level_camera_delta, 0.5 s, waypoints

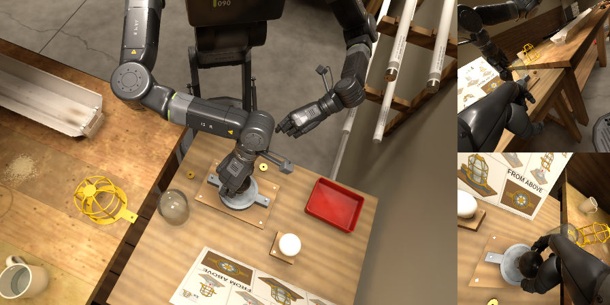R 66 835 283, 17 97 19, -65 26 -71, 63, tips 15 8 124, 23 86 125, 6 85 125, -10 40 66, -22 39 59. L 218 889 485, -35 94 0, 81 31 50, 27, tips 15 -18 124, 16 -76 125, 6 -44 74, -10 -40 66, -22 -39 60. Base. Camera 947, 4 91 40, 100 -4 0

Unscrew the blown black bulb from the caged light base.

R500500501500499500488t500506500i500493500m500493500r500500500l500500500 L500500500500500500501i500500500m500500500r500500500l501500499 B500500500
